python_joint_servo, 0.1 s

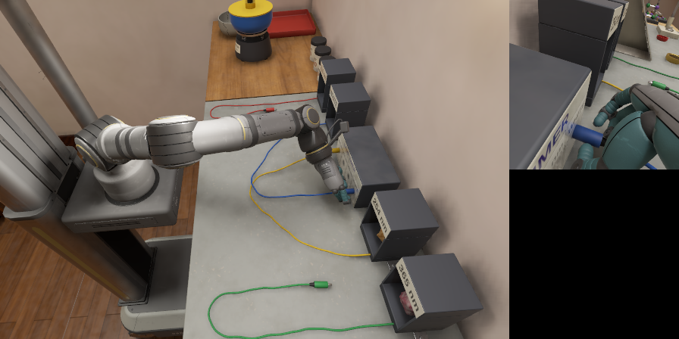R joints -141 -64 -117 85 71 -78 -24, 630 -100 34, 54 -5 -84, -9 -100 0, 14, tips 14 21 90, 14 58 91, 5 37 60. Torso joints 524. Base. Camera 409 -506 631, -1 65 -76, 100 -6 -6
arm.servo_j([-2.465, -1.120, -2.042, 1.490, 1.245, -1.364, -0.424])
arm.gripper.move(0.014)
arm.move_thumb(0.014, 0.021, 0.090)
arm.move_index(0.014, 0.058, 0.091)
arm.move_middle(0.005, 0.037, 0.060)
torso.move(0.524)
base.move(0.000, 0.000, 0.000)

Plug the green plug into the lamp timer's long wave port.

arm.servo_j([-2.370, -1.042, -1.991, 1.609, 1.273, -1.370, -0.409])
arm.gripper.move(0.017)
arm.move_thumb(0.014, 0.018, 0.090)
arm.move_index(0.013, 0.059, 0.091)
arm.move_middle(0.006, 0.037, 0.062)
